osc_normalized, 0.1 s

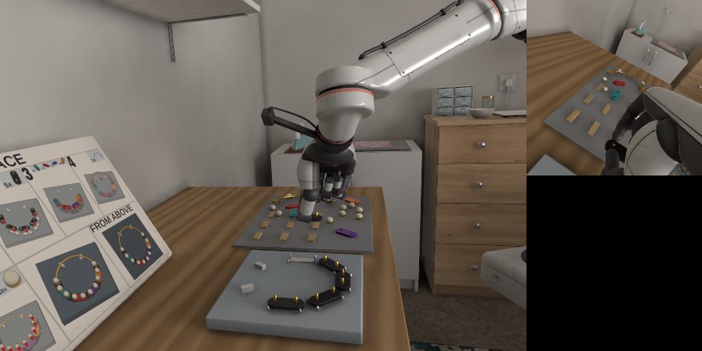R 611 -98 74, 22 -8 -97, -33 -94 1, 7, tips 24 46 155, 25 85 157, 9 64 89, -15 60 80, -31 59 73. Base. Camera 812 626 334, -17 -96 -22, -98 18 -6

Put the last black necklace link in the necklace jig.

[0.069, 0.136, -0.012, -0.014, -0.007, -0.021, 1.00, 0.000, 0.000, 0.000, 0.000, 0.000, 0.000, 0.000, 0.000, 0.000, 0.000, 0.000, 0.000, 0.000, 0.000, 0.000, 0.000, 0.000, 0.000]
